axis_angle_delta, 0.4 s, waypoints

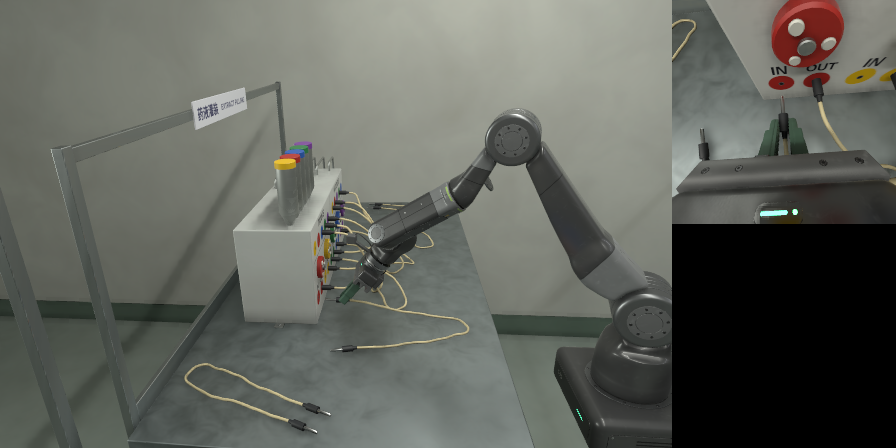R 691 -202 63, 63 0 -78, 0 -100 0, 13. Base. Camera 549 877 686, 13 -93 -36, -99 -13 -5

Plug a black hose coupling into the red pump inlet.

position: 2.0 -0.2 0.5; rotation: 0.09 0.93 0.37 0.1; gripper: 0.0
base: 0.0 0.0 0.0
